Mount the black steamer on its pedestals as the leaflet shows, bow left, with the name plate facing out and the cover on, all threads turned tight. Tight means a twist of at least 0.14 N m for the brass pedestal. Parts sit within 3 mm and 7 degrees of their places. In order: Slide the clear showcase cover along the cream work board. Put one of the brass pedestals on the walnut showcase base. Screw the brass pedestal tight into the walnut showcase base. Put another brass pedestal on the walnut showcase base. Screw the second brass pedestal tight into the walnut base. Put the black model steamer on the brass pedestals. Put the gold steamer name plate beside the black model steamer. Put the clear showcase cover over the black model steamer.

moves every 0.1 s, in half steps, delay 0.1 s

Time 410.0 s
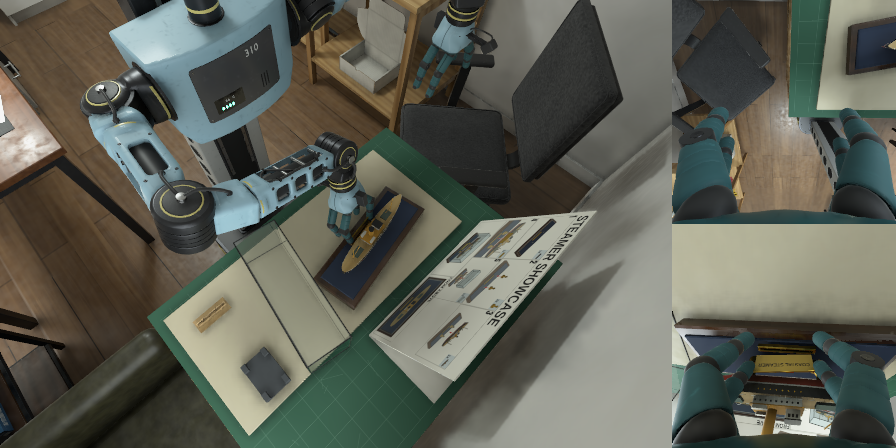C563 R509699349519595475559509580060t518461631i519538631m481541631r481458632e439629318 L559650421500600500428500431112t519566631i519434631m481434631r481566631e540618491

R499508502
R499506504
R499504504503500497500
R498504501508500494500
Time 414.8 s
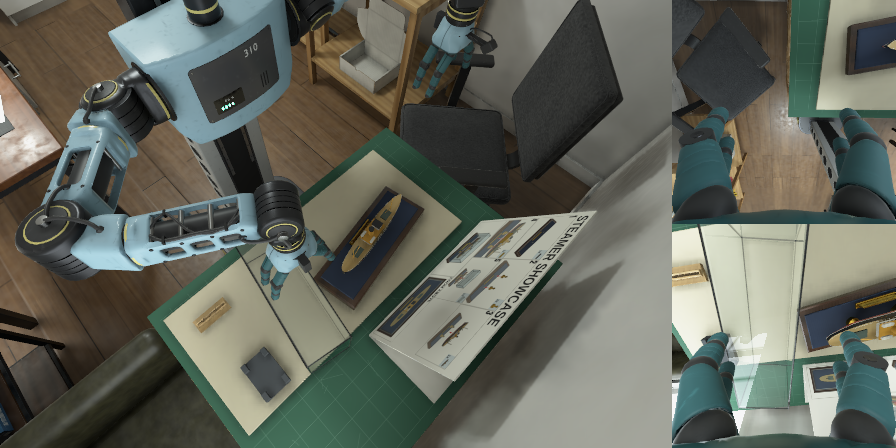C563 R479671310503600498581499558112t518434631i519567631m481566631r481434631e402621305 L559650421500600500428500431112t519566631i519434631m481434631r481566631e540618491

R473508469503508505500
hold
R495500496499502502500
hold
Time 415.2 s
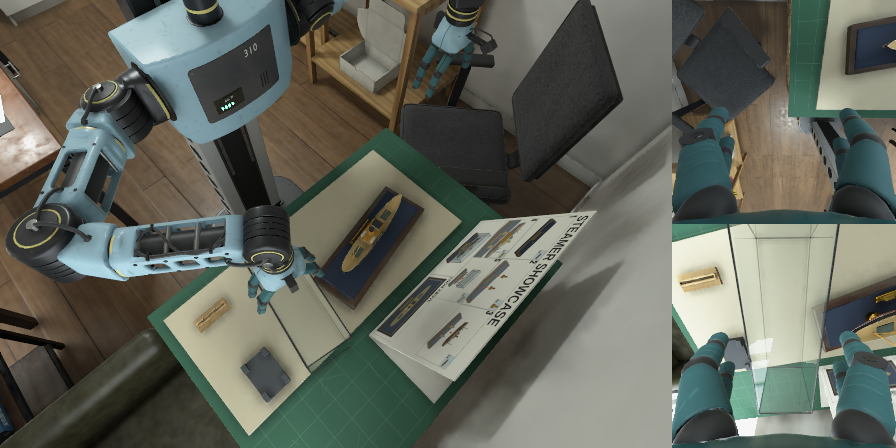C563 R474672305500600500584500555112t518434631i519567631m481566631r481434631e398622305 L559650421500600500428500431112t519566631i519434631m481434631r481566631e540618491

hold
R498508501
R498518501
R498534501
R498546501
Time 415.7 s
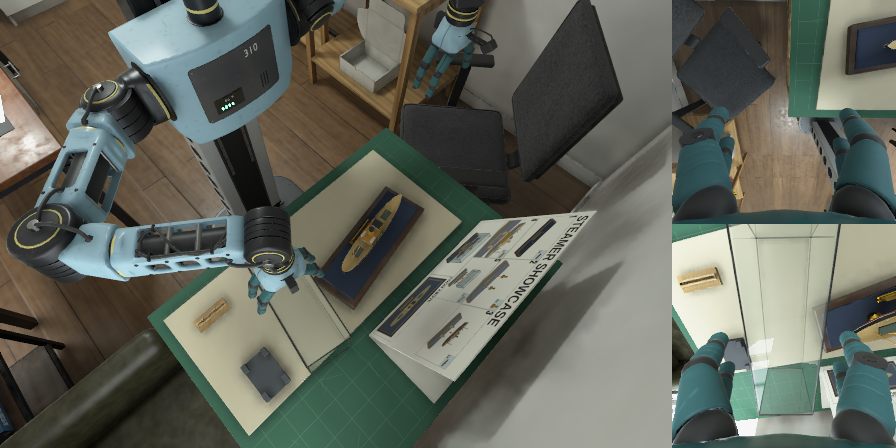C563 R474674305500600500584500555112t518434631i519567631m481566631r481434631e398623305 L559650421500600500428500431112t519566631i519434631m481434631r481566631e540618491

R499554502e502514499
R499554502
R499542502
R497528503
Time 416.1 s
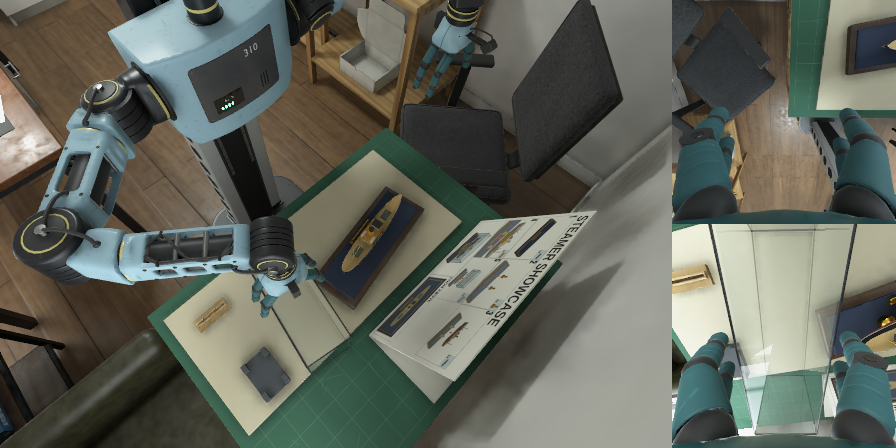C563 R475682305500600500584500555112t518434631i519567631m481566631r481434631e398625304 L559650421500600500428500431112t519566631i519434631m481434631r481566631e540618491

R498514501
hold
hold
hold
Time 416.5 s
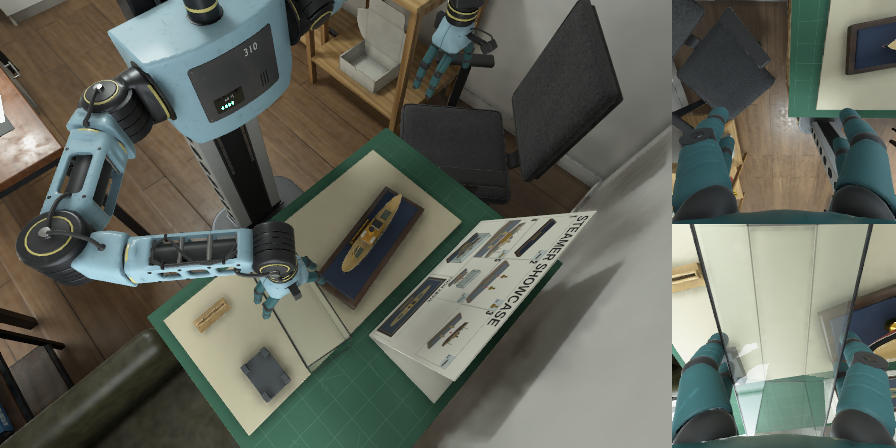C563 R475685305500600500584500555112t518434631i519567631m481566631r481434631e398626304 L559650421500600500428500431112t519566631i519434631m481434631r481566631e540618491

R498500501t500506500i500494500m500494500r500506500
Rt500512500i500488500m500488500r500512500
Rt500512500i500488500m500488500r500512500
Rt500503501i500494502m500493502r500506502
Rt500511504i500478505m500477505r500521505
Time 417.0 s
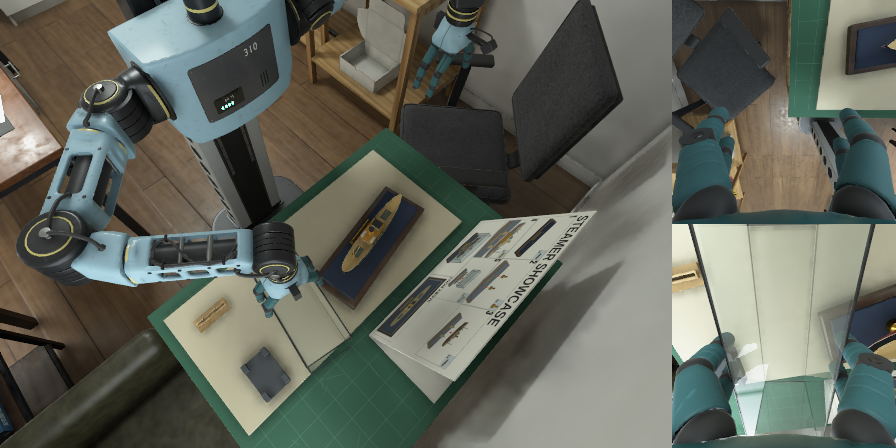C563 R474686305500600500584500555102t518442631i519560631m481559630r481441631e398626304 L559650421500600500428500431112t519566631i519434631m481434631r481566631e540618491

Rt500523504i500462504m500461503r500537503
Rt500528503i500457502m500456501r500543501
Rr500543501
R498494501i500458501m500457500r500543501
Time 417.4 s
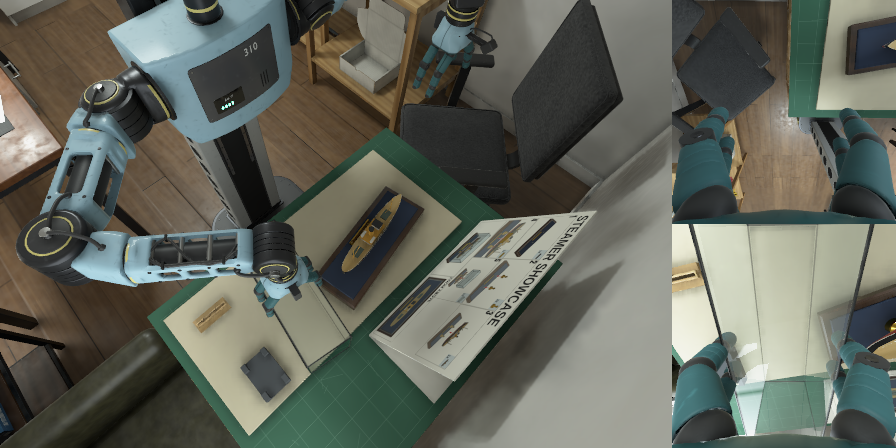C563 R475685305500600500584500555099t518442632i519558632m481558632r481442632e398626304 L559650421500600500428500431112t519566631i519434631m481434631r481566631e540618491

R498484501
R498470501i500457501
R499442502
R503414505500504500500
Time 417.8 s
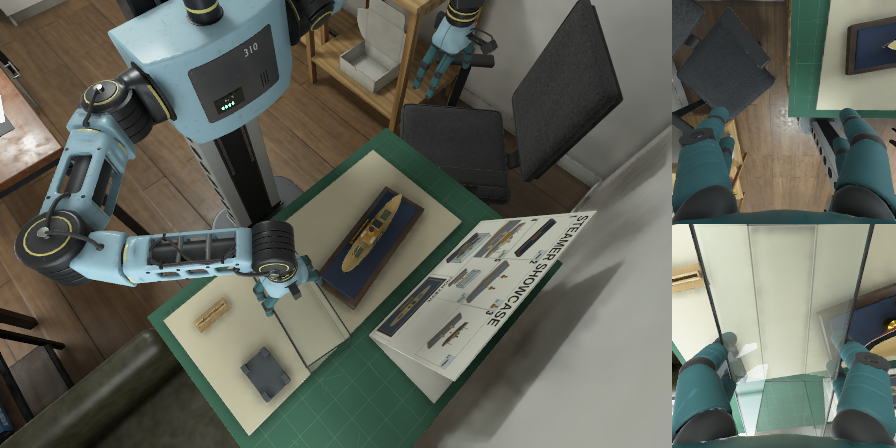C563 R474683305500600500584500555099t518443632i519558632m481558632r481442632e398626304 L559650421500600500428500431112t519566631i519434631m481434631r481566631e540618491

R511386512500508500500
R518374518500514500500e527448508
R530370527500524500500
R540376534500532500500
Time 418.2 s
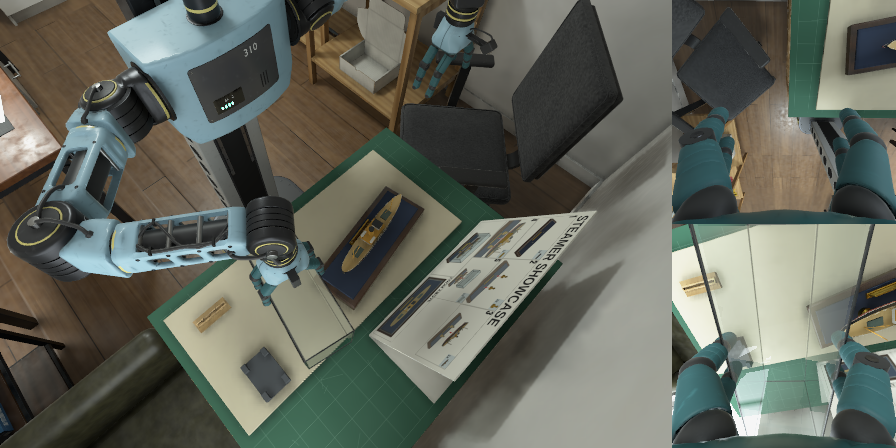C563 R477666307500600500587500550099t518443632i519558632m481558632r481442632e400621305 L559650421500600500428500431112t519566631i519434631m481434631r481566631e540618491

R553388547500542500500
R562406553500548500500
R568426559500554500500
R572444562500556500500
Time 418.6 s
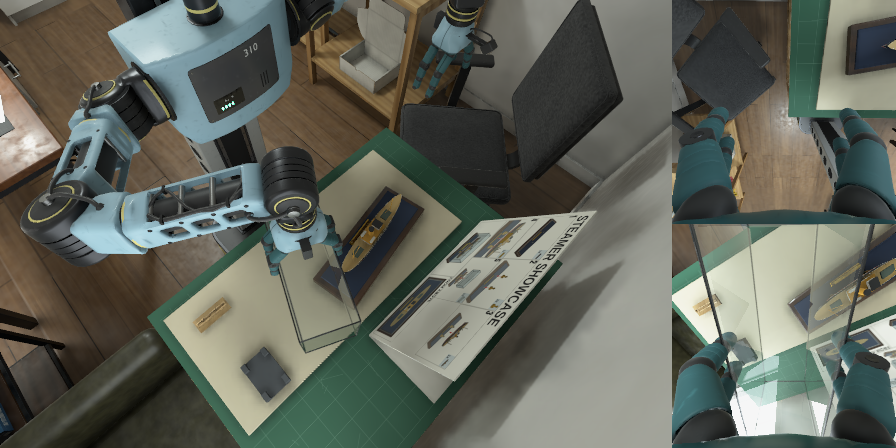C563 R486649314499600500596500528099t518443632i519558632m481558632r481442632e410612308 L559650421500600500428500431112t519566631i519434631m481434631r481566631e540618491

R574462563501558498500e579468537
R574476563499558498500e578472541
R574488563499558498500e577480543
R574496563499558498500e576486547
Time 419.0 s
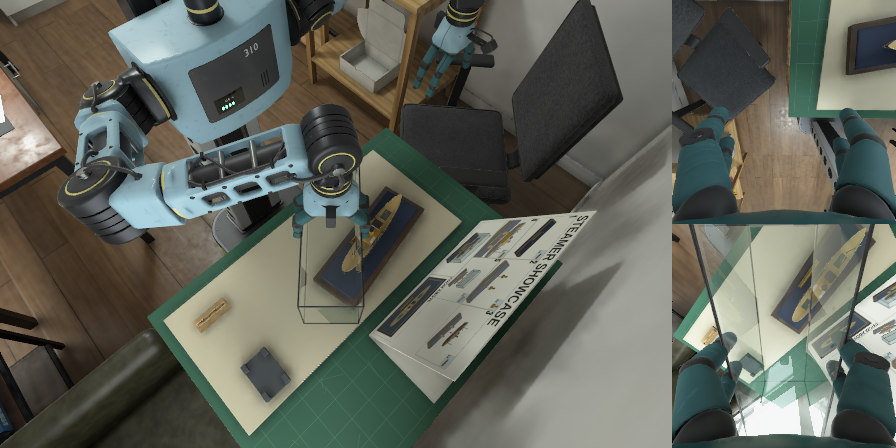C563 R498643324499600500600501495099t518443632i519558632m481558632r481442632e423606314 L559650421500600500428500431112t519566631i519434631m481434631r481566631e540618491

R574502563501558498500e575488551
R574508563501556498500
R570512560501556498500
R565514556499552498500
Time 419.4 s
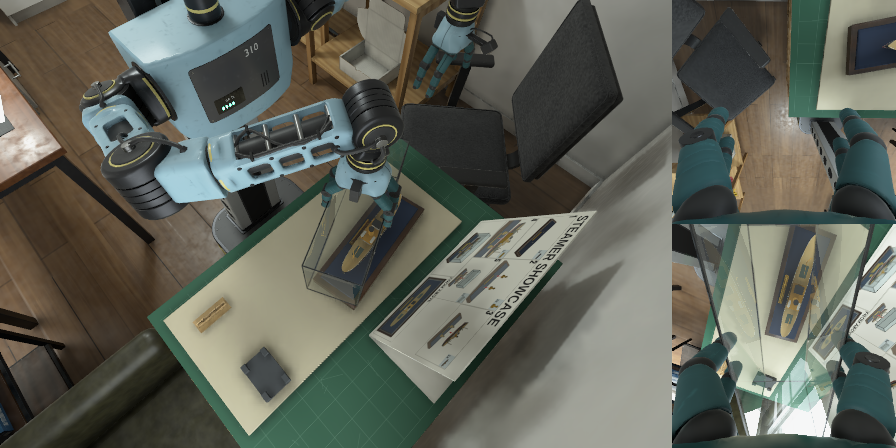C563 R511644334499600500593501463099t518443632i519558632m481558632r481442632e435604322 L559650421500600500428500431112t519566631i519434631m481434631r481566631e540618491

R551512546499542498500
R534508533499528498500
R518504518501516498500
hold
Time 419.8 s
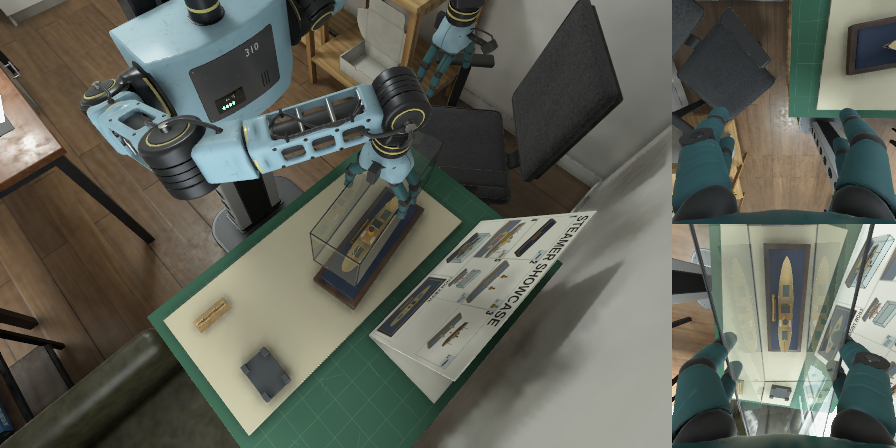C563 R519646341499600500582501442099t518443632i519558632m481558632r481442632e444605330 L560650421500600500428500431112t519566631i519434631m481434631r481566631e540618491

hold
hold
hold
R496500501499500498500
R496508501
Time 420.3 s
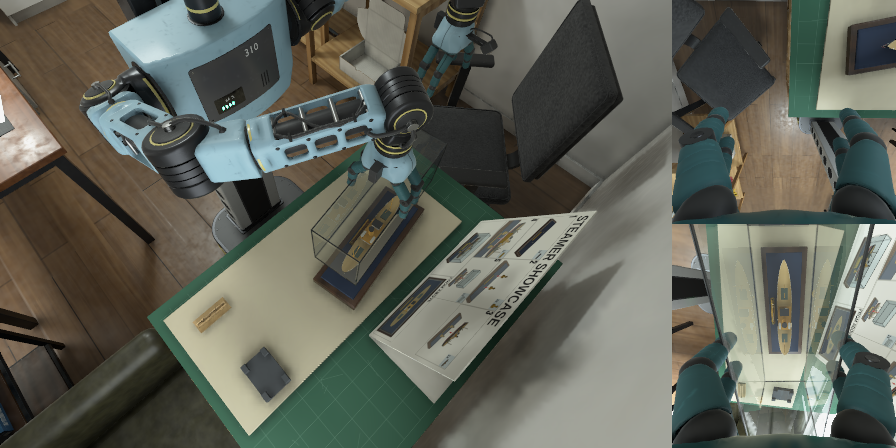C563 R520646341499600501580501441099t518443632i519558632m481558632r481442632e446605331 L559650421500600500428500431112t519566631i519434631m481434631r481566631e540618491

R496522501
R495536503
R495554503
R495568503e499526487
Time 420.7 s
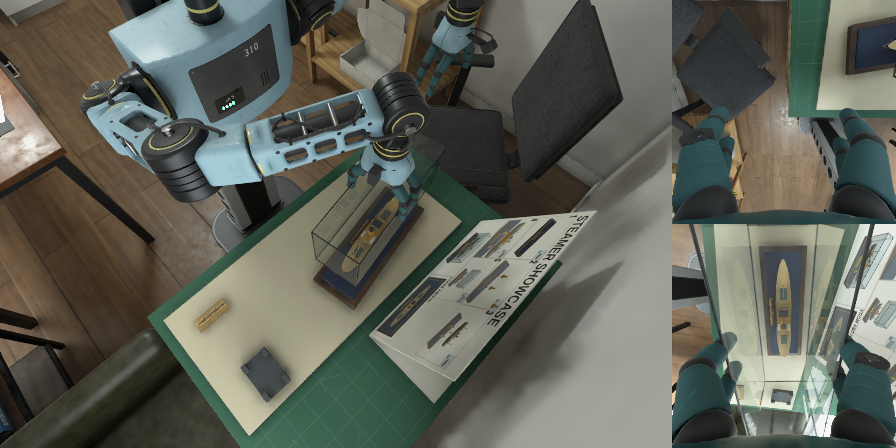C563 R520650342500600500580500441099t518443632i519558632m481558632r481442632e445607329 L559650421500600500428500431112t519566631i519434631m481434631r481566631e540618491

R496576501e499528487
R496580501
R496576501
R496572501
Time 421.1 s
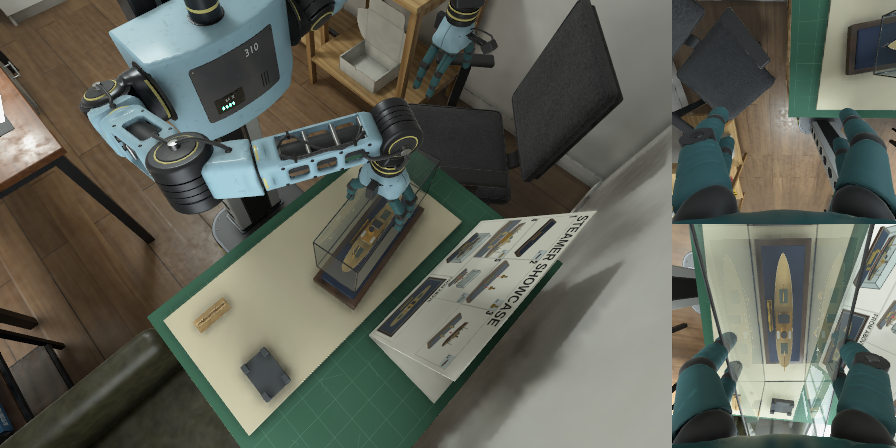C563 R520662342500600500580500441099t518443632i519558632m481558632r481442632e445611327 L559650421500600500428500431112t519566631i519434631m481434631r481566631e540618491

R496560501
R496546501
R496532501
R496518501
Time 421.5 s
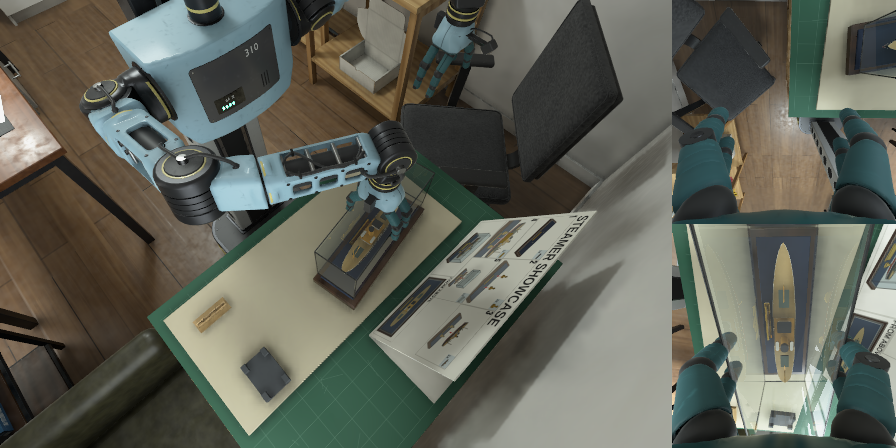C563 R520673342500600500580500441099t518443632i519558632m481558632r481442632e445616325 L559650421500600500428500431112t519566631i519434631m481434631r481566631e540618491

R496508501
hold
hold
R496496501498500499500
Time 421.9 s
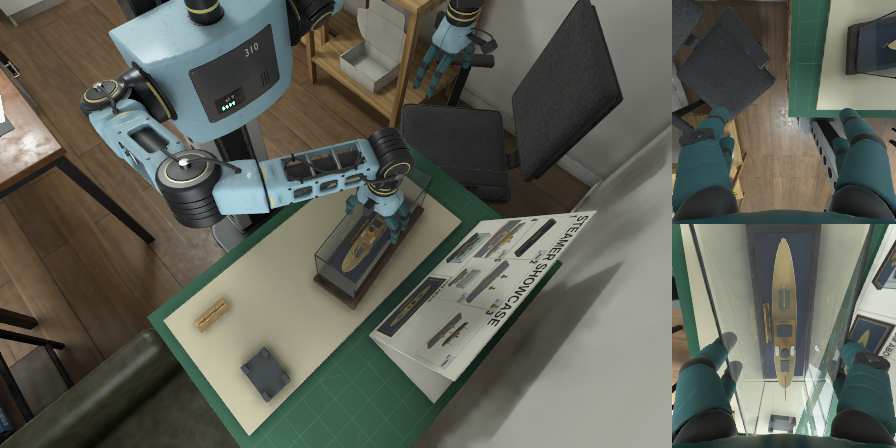C563 R520676342500600500580500441099t518443632i519558632m481558632r481442632e445618325 L559650421500600500428500431112t519566631i519434631m481434631r481566631e540618491

hold
hold
hold
hold
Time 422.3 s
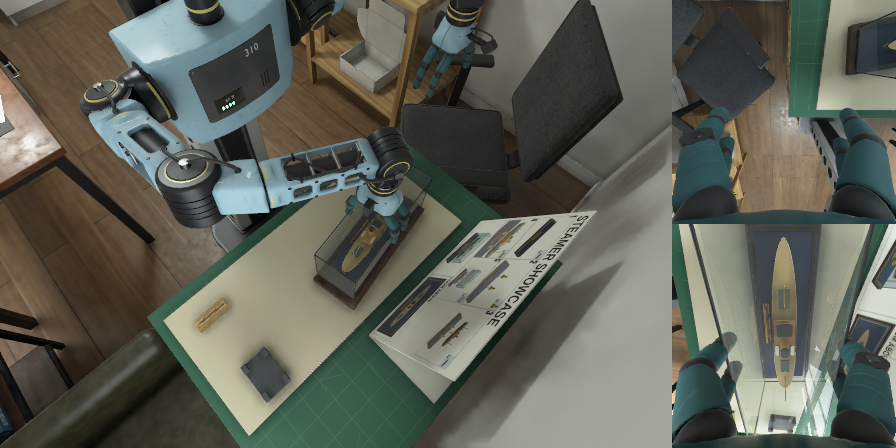C563 R520676342500600499580499441099t518443632i519558632m481558632r481442632e445618325 L559650421500600500428500431112t519566631i519434631m481434631r481566631e540618491

R498500499
R498504499
R498508499
R496512499
R496512501
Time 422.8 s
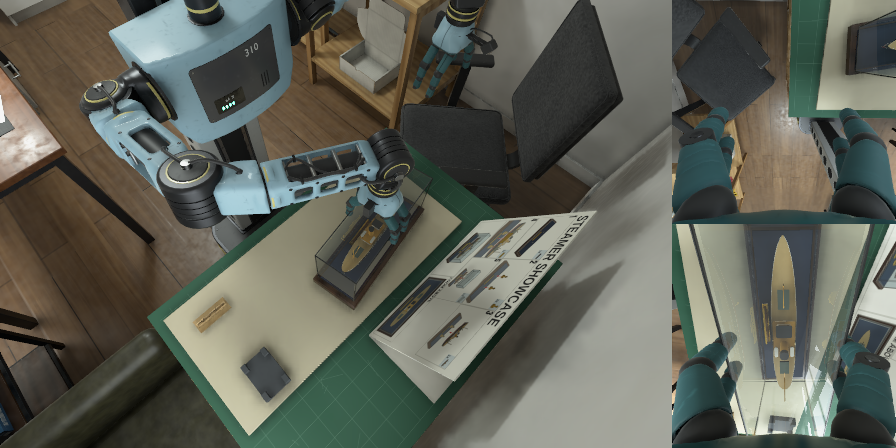C563 R520678342500600499580499441099t518443632i519558632m481558632r481442632e445618325 L559650421500600500428500431112t519566631i519434631m481434631r481566631e540618491

R496512501
R496508501
R496506501
hold
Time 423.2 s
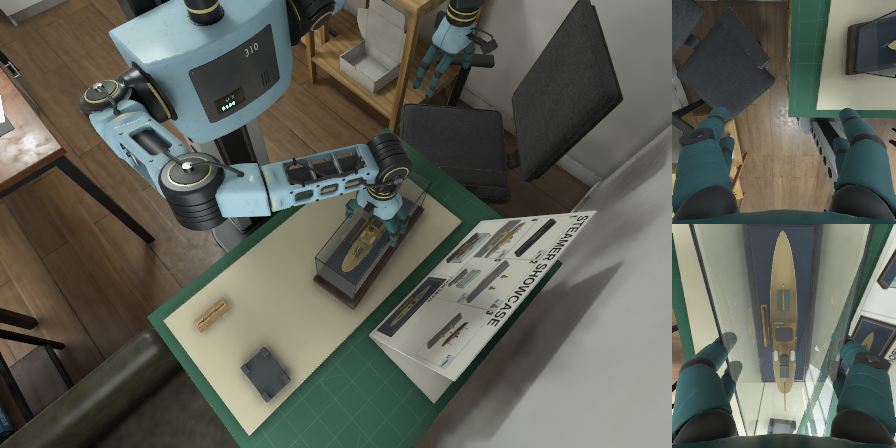C563 R520680342500600499580499441099t518443632i519558632m481558632r481442632e445620325 L559650421500600500428500431112t519566631i519434631m481434631r481566631e540618491

hold
Rt500520503i500468503m500467503r500532503
Rt500507501i500490502m500489502r500511502
Rt500499500i500501500m500501500r500499500
R498498501t500497500i500503500m500503500r500497500
R498496501t500495501i500503501m500504501r500496501
